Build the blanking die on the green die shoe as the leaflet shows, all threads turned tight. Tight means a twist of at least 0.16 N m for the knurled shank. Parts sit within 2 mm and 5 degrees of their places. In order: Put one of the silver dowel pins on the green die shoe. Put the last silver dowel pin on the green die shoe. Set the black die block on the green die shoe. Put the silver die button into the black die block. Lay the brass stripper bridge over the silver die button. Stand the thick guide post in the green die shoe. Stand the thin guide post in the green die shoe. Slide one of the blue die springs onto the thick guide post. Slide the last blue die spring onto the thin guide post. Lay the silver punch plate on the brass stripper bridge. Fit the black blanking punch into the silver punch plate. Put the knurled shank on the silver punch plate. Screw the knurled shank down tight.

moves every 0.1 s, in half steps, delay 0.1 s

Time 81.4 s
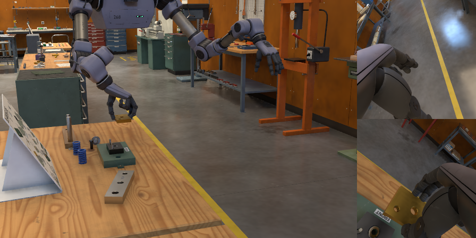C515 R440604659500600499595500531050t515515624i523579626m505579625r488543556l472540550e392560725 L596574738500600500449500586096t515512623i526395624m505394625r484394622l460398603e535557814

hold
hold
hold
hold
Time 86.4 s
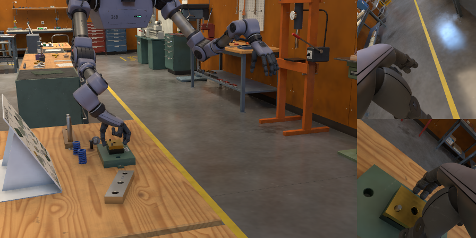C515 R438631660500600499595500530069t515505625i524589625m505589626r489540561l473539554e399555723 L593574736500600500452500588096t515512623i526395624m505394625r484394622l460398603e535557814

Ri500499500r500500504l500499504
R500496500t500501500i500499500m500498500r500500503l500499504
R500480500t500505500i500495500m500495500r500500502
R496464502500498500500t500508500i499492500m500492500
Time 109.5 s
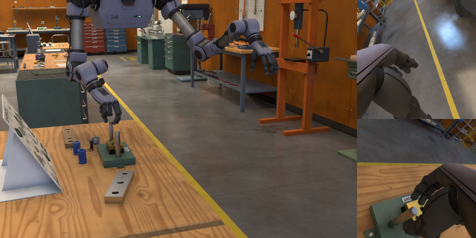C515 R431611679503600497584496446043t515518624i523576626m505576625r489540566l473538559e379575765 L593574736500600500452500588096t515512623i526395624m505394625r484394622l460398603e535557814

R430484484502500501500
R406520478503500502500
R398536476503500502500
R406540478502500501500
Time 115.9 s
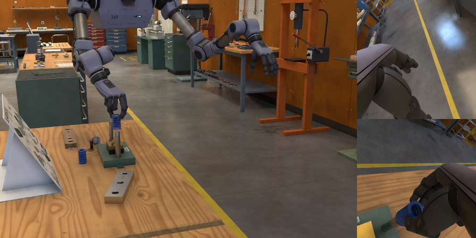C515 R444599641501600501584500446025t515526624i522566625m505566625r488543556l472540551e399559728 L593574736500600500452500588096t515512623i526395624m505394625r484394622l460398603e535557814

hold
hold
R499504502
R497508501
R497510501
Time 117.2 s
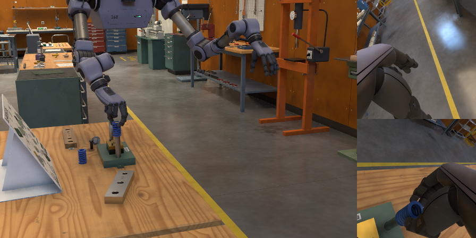C515 R444609641501600501584500446025t515526624i522566625m505566625r488543556l472540551e399559728 L593574736500600500452500588096t515512623i526395624m505394625r484394622l460398603e535557814

R500552500
R500552500
R500552500
R500552500
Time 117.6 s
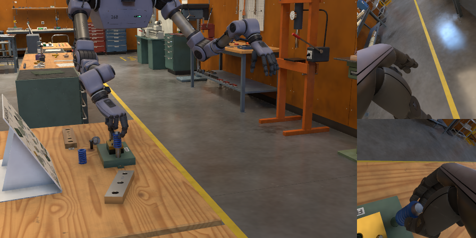C515 R444620641501600501584500446025t515526624i522566625m505566625r488543556l472540551e400559728 L593574736500600500452500588096t515512623i526395624m505394625r484394622l460398603e535557814

R500550500
R500534500
R500518500
R501506498
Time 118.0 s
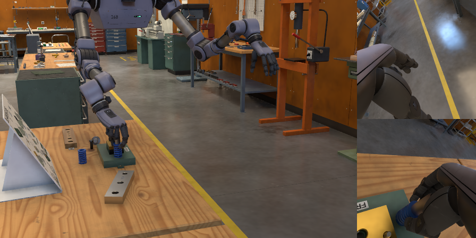C515 R444627641501600501584500446025t515526624i522566625m505566625r488543556l472540551e402557726 L593574736500600500452500588096t515512623i526395624m505394625r484394622l460398603e535557814

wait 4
R502500501t502512497i500494498m500494498
Rt501504499i500498499m500498499
Rt500499500i500501500m500501500
hold
Ri500501500m500501500
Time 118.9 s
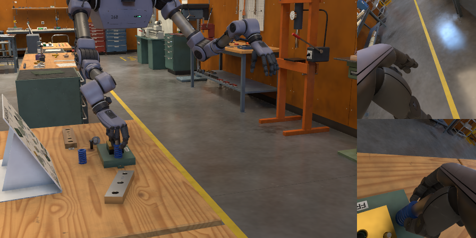C515 R444627641501600501584500446029t515524624i522567625m505568625r488543556l472540551e402557726 L593574736500600500452500588096t515512623i526395624m505394625r484394622l460398603e535557814

Rt500499500i500501500m500501500
Rt500497500i500503500m500503500
Rt500493500i501508500m500507500r500499503l500499502
Rm500507500r500498506l501498505
Rt500497500r500498507l501498506
Rr500499505l500499505
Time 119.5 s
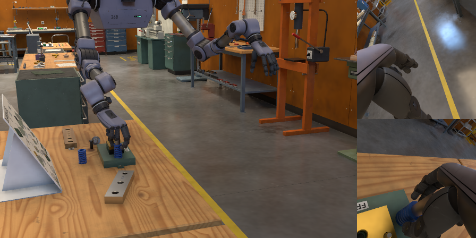C515 R444627641501600501584500446043t515517624i523575625m505575625r489541562l473538555e402557726 L593574736500600500452500588096t515512623i526395624m505394625r484394622l460398603e535557814

Rr500499504l500500504
hold
R500498500
R500496500
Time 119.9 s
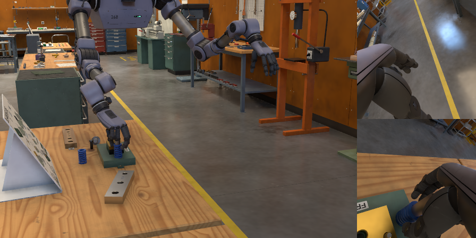C515 R444627641501600501584500446043t515518624i523575625m505576625r489540565l473538559e402557726 L593574736500600500452500588096t515512623i526395624m505394625r484394622l460398603e535557814

R500482500
R500464500
R498442499
R497428501t500499500i500502500m500502500
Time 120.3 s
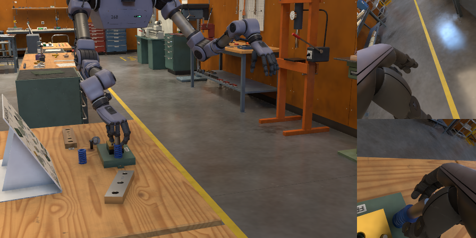C515 R444621641501600501584499446043t515518624i523575625m505576625r489540566l473538559e400559728 L593574736500600500452500588096t515512623i526395624m505394625r484394622l460398603e535557814

R489412503
R475416503
R440456506t500499500
R413502509
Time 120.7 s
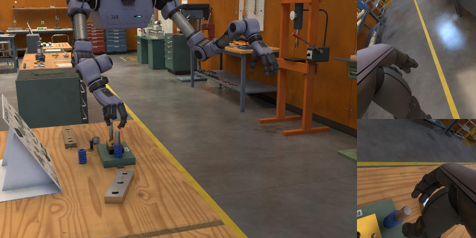C515 R438605641501600500584499446045t515517624i523577625m505577625r489540566l473538559e394561730 L594574736500600500452500588096t515512623i526395624m505394625r484394622l460398603e535557814

R400534512
R401540510500500500500
R405544511
R414548511
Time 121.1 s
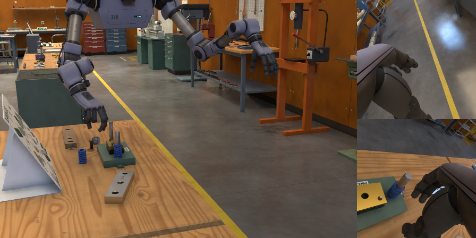C515 R418613644501600500584499446046t515516624i523577625m505577625r489540566l473538559e377563733 L593574736500600500452500588096t515512623i526395624m505394625r484394622l460398603e535557815

R438550507
R460552504499500502500
R480548502
R492538502
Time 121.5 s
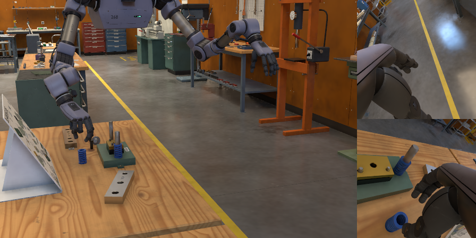C515 R408623645500600500584500446046t515516624i523577625m505577625r489540566l473538559e371563734 L593574736500600500452500588096t515512623i526395624m505394625r484394622l460398603e535557814

R500520500
R501506498
hold
hold
R500514500t500501500i500499500m500499500
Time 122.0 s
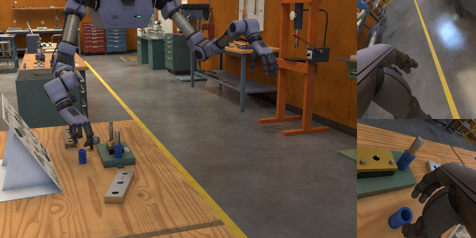C515 R408626645500600500584500446046t515516624i523577625m505577625r489540566l473538559e372563734 L593574736500600500452500588096t515512623i526395624m505394625r484394622l460398603e535557814

R501526503t500505500i500498500m500498500
R501532503t500501500i500499500m500499500
R502532501t500503500i500499500m500499500
R500526500t501508499i500496500m500496499r500501499l500500499
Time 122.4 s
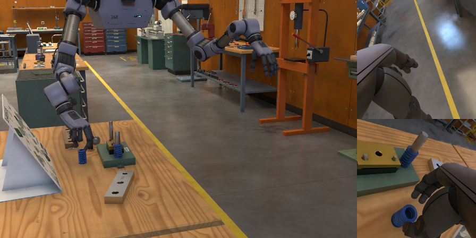C515 R408631645500600500584500446042t515519624i523576625m505576625r489540566l473538559e374563733 L593574736500600500452500588096t515512623i526395624m505394625r484394622l460398603e535557814

R500518500t500501500i500499500m500499500r500500501l500499500
R498510499t500498500r500500501
Rl500500501
R500500500
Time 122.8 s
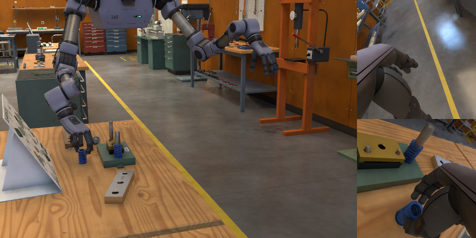C515 R408634645500600500584500446039t515521624i523575625m505575625r489540566l473537559e376563732 L593574736500600500452500588096t515512623i526395624m505394625r484394622l460398603e535557814

Rt500501500i500499500m500499500
Rt500505500i500495500m500496500
hold
Rt500504500i500495500m500496500
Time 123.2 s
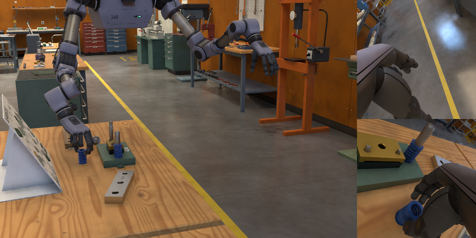C515 R408634645500600500584500446035t515522624i523572625m505572625r489540566l473538560e375563732 L593574736500600500452500588096t515512623i526395624m505394625r484394622l460398603e535557814

Rt500503500i500495500m500496500
Rt500503500i500496500m500496500
Rt500498500i500495500m500496500
Rt500498500i500501500m500495500
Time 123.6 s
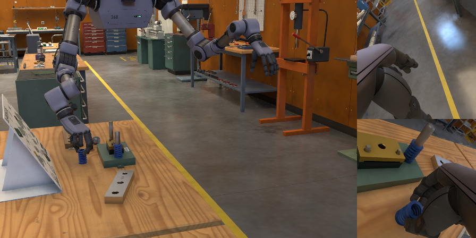C515 R408634645500600500584500446028t515523624i522566626m505567625r489540566l473538560e375563732 L593574736500600500452500588096t515512623i526395624m505394625r484394622l460398603e535557814

Rt500504499i500498499m500499499
Rt501513498i500496499m500498499r500500498l500500498
R500498500t501515497i500494499m500497499r500500497
R500488500t501511498i500495499m500497499r500500497l500500497
R500478500t501510497i499493498m500495498r500500497
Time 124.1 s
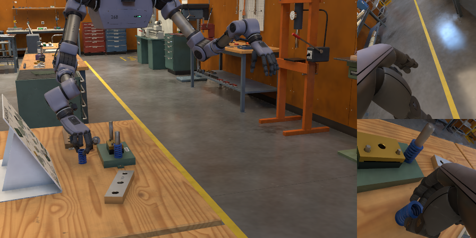C515 R408634645500600500584500446026t515526624i522567625m505567625r489540564l473538558e375563733 L593574736500600500452500588096t515512623i526395624m505394625r484394622l460398603e535557814

R500470500t501510498r500500497l500500498
R500468500t501512497i499492498m500494498r500500497l500500498
R501478498t501514497m500493498r500500497l500500498
Rt501516496i499491498r500501497l500500498
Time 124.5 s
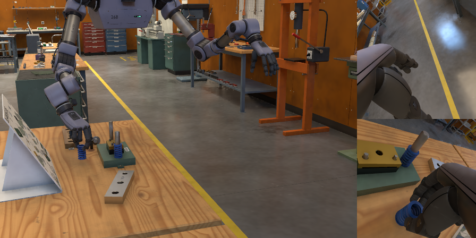C515 R408628645500600500584500446025t515526624i522566625m505567625r489540560l473538555e373563734 L593574736500600500452500588096t515512623i526395624m505394625r484394622l460398603e535557814

Rt502517496m500492498r500501497l500501498
Rm500492497l500501498
R501496503r500501498l500501498
R509484512i499490497l500501498
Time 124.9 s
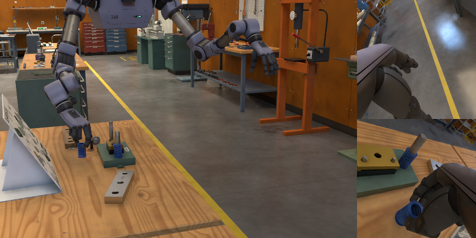C515 R408628645500600500584500446025t515526624i522566625m505566625r488541557l473539553e373563734 L593574736500600500452500588096t515512623i526395624m505394625r484394622l460398603e535557814

R517472526
R529456541
R536442552
R541432560503500499500
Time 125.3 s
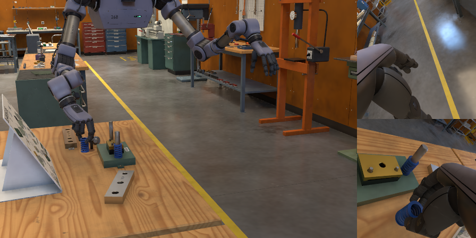C515 R413621651500600499584500446025t515526624i522566625m505566625r488542556l472539551e370567741 L593574736500600500452500588096t515512623i526395624m505394625r484394622l460398603e535557814

R544428563
R547424565501500498500
R549424567
R545428564
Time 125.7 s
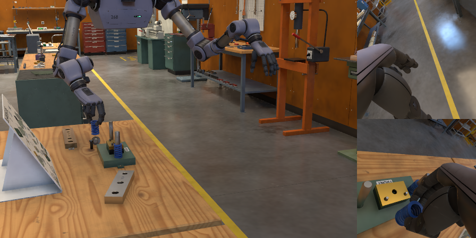C515 R422606664501600500584499446025t515526624i522566625m505566625r488542556l472539551e372571751 L593574736500600500452500588096t515512623i526395624m505394625r484394622l460398603e535557814

R544436563
R539460556
R532488545
R520514528
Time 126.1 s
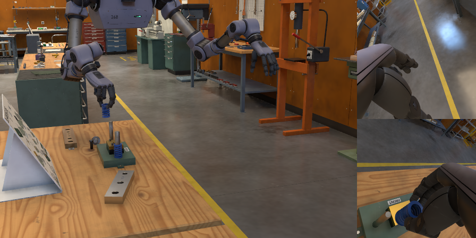C515 R430595677501600500584499446025t515526624i522566625m505566625r488542556l472539551e380574759 L593574736500600500452500588096t515512623i526395624m505394625r484394622l460398603e535557814

R510524511
R502520501
R500508500
hold
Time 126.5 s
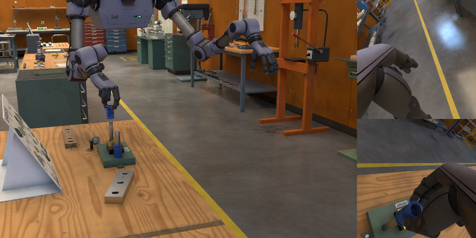C515 R432599679501600500584499446025t515526624i522566625m505566625r488542556l472539551e382575761 L593574736500600500452500588096t515512623i526395624m505394625r484394622l460398603e535557814

R500500500
hold
R500504500
R500510500
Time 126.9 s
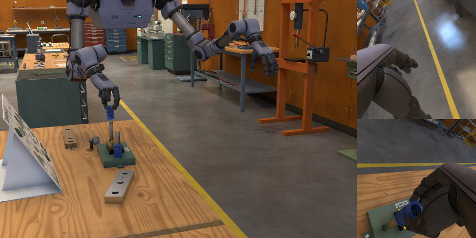C515 R432599679501600500584499446025t515526624i522566625m505566625r488542556l472539551e382575761 L593574736500600500452500588096t515512623i526395624m505394625r484394622l460398603e535557814

R500514500
R500512500
R500510500
R500508500
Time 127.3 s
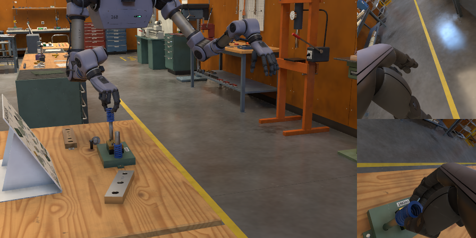C515 R432602679501600500584500446025t515526624i522566625m505566625r488542556l472539551e381575762 L593574736500600500452500588096t515512623i526395624m505394625r484394622l460398603e535557814

R500512500
R500518500
R500532500
R501544498
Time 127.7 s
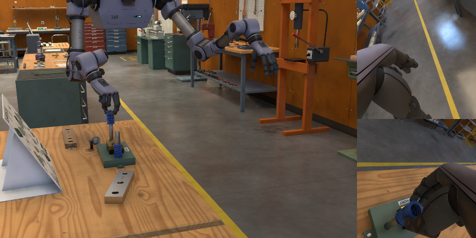C515 R432606679501600500584500446025t515526624i522566625m505566625r488542556l472539551e381575763 L593574736500600500452500588096t515512623i526395624m505394625r484394622l460398603e535557814

R500552500
R500552500
R500552500
R500552500
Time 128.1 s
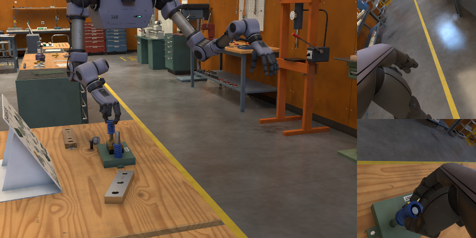C515 R432617679501600501584500446025t515526624i522566625m505566625r488542556l472539551e382575765 L593574736500600500452500588096t515512623i526395624m505394625r484394622l460398603e535557814

R499552502
R499552502500500500500
R500536500
R501516498
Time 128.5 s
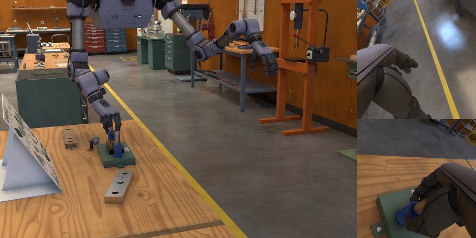C515 R432627679501600501584500446025t515526624i522566625m505566625r488542556l472539551e382576765 L593574736500600500452500588096t515512623i526395624m505394625r484394622l460398603e535557814

R501506498
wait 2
Rt500509498i500496499m500497499r500501500
Rt500501500i500500501m500500501r500501500
Rt500499500i500501500m500501500r500499500
Rr500499500
Rt500500499i500501499m500501499
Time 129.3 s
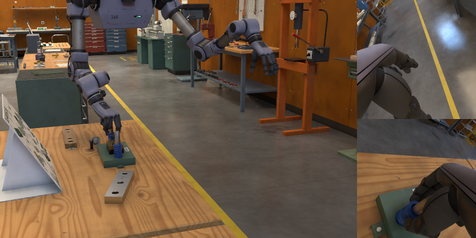C515 R432628679501600500584499446028t515524625i522567626m505567625r488542556l472539551e383576765 L593574736500600500452500588096t515512623i526395624m505394625r484394622l460398603e535557814

Rt500499500i500501500m500501500
Rt500495500i501505500m500505500r500500501
Rt500493500i501508500m500508500r500499505l500499504
Rt500495500r500499506l501498505
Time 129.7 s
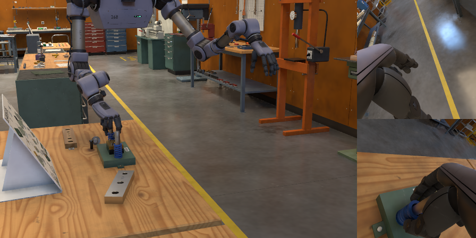C515 R432628679501600501584500446037t515520624i523572625m505572625r488541557l472539552e383576765 L593574736500600500452500588096t515512623i526395624m505394625r484394622l460398603e535557814

Rr500499506l501498505
Rr500500505l500499504
Rr500500504l500500503
hold
